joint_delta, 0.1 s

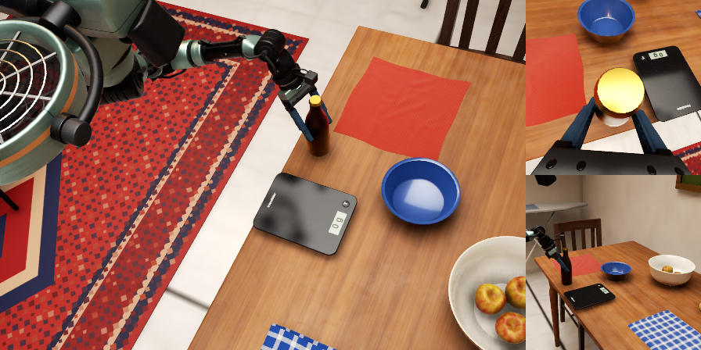R joints -123 50 93 116 -69 -76 -150, 369 244 848, 51 -18 -84, -33 -95 1, 58. Torso joints 569. Camera 735 -452 1957, -34 40 -85, 89 44 -14

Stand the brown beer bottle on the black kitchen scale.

R511514470520481479480488
